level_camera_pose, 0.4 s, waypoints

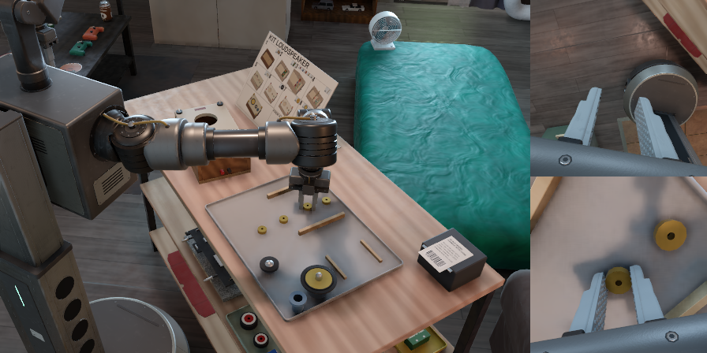R 130 1075 1164, 0 100 0, 99 0 -15, 25. L -693 840 1573, 0 100 0, 87 0 -50, 36. Base. Camera 1892, 0 64 77, 100 -1 0
R532769541500600500599500485025 L327710643500600500587500450036 B500500500

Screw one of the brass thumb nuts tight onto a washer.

R533768541500600500599500485017
